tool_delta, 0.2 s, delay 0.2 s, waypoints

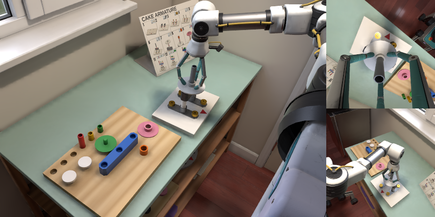R 163 674 877, 0 100 0, -51 0 -86, 45, tips 0 -29 200, 25 14 199, -25 14 200. Base. Camera 830, 5 69 73, 100 -7 0

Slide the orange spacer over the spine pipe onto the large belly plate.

R500499465500500500499t500500500i499499500m501500500 B500500500
